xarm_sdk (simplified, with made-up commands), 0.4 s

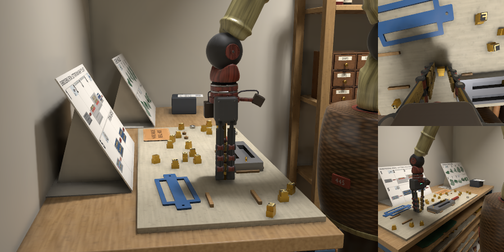R 553 -56 878, 0 0 -100, -45 -89 0, 31. Base. Camera 1088 714 1197, -48 -85 -22, -87 50 -1
arm.set_servo_cartesian([552.7, -55.9, 877.9, -179.9, 0.3, -27.0])
arm.set_gripper_position(200)
base.move(0.0, 0.0, 0.0)

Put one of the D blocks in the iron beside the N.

arm.set_servo_cartesian([552.8, -55.7, 875.2, -179.9, 0.3, -26.9])
arm.set_gripper_position(97)
base.move(0.2, 0.0, 0.0)
